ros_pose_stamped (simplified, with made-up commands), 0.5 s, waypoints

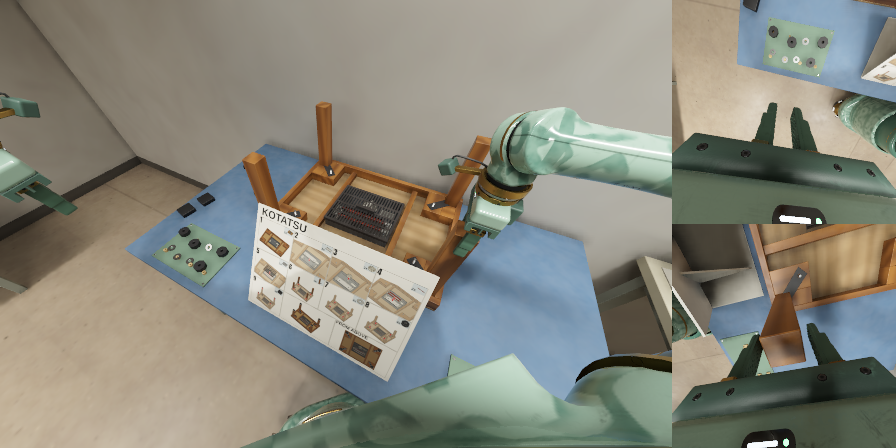R 347 -340 275, 0 0 -100, 74 -68 0, 62. L 555 382 358, 21 5 -98, -67 -72 -18, 21. Base. Head -15 50. Camera 152 -20 640, 62 -17 -77, -26 -97 0
right_pose: {position: {x: 0.3470, y: -0.3401, z: 0.2752}, orientation: {x: -0.915, y: -0.403, z: -0.001, w: 0.001}}
right_gripper: {position: 0.0619}
left_pose: {position: {x: 0.5554, y: 0.3821, z: 0.3584}, orientation: {x: -0.922, y: 0.371, z: -0.089, w: 0.062}}
left_gripper: {position: 0.0206}
base: {forward: 0.0000, left: 0.0000, turn_left: 0.000}
head: {pan: -0.263, tilt: 0.871}

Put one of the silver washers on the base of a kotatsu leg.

right_pose: {position: {x: 0.3468, y: -0.3392, z: 0.3952}, orientation: {x: -0.915, y: -0.403, z: 0.001, w: 0.002}}
left_pose: {position: {x: 0.5554, y: 0.3819, z: 0.3585}, orientation: {x: -0.922, y: 0.371, z: -0.089, w: 0.062}}
base: {forward: -0.0001, left: -0.0001, turn_left: 0.000}
